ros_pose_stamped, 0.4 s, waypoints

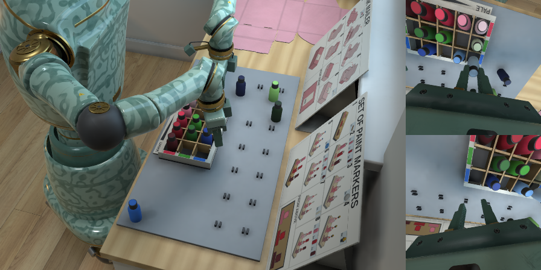R 529 -159 122, 11 5 -99, -42 91 0, 36. L 489 20 129, 0 -1 -100, 0 100 -1, 20. Base. Camera 718 -927 983, -19 65 -74, 96 28 -1
right_pose: {position: {x: 0.5287, y: -0.1595, z: 0.1217}, orientation: {x: -0.213, y: 0.975, z: 0.015, w: 0.062}}
right_gripper: {position: 0.0357}
left_pose: {position: {x: 0.4887, y: 0.0201, z: 0.1289}, orientation: {x: 0.002, y: 1.000, z: -0.005, w: 0.001}}
left_gripper: {position: 0.0197}
base: {forward: 0.0000, left: 0.0000, turn_left: 0.000}

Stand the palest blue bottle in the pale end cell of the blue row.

right_pose: {position: {x: 0.5287, y: -0.1593, z: 0.1217}, orientation: {x: -0.212, y: 0.975, z: 0.015, w: 0.062}}
left_pose: {position: {x: 0.4872, y: 0.0203, z: 0.1081}, orientation: {x: 0.001, y: 1.000, z: -0.005, w: 0.002}}
left_gripper: {position: 0.0162}
base: {forward: 0.0001, left: 0.0000, turn_left: 0.000}
